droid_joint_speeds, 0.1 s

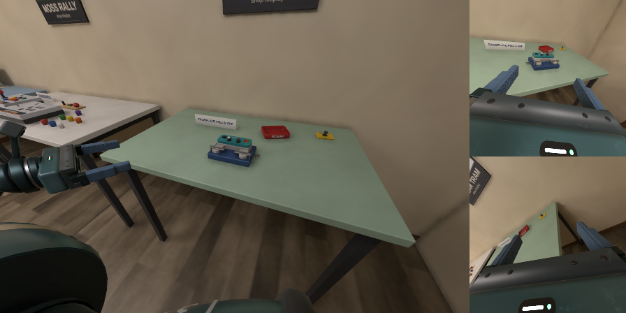R joints -23 40 68 138 -97 63 19, 358 -430 208, 97 15 -17, 7 -90 -42, 110. L joints -37 36 70 131 118 -60 140, 323 395 172, 85 -51 -13, -51 -86 -1, 110. Torso joints 245. Base. Head 18 35. Camera 112 27 390, 77 25 -58, 31 -95 0

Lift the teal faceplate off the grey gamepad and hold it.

[0.00, 0.01, 0.00, 0.01, -0.01, 0.00, 0.02, 0.00, 0.00, 0.00, -0.01, -0.02, 0.01, -0.01, -0.01, 0.00, 0.000, 0.275, 0.090, 0.11, 0.00, 0.00]
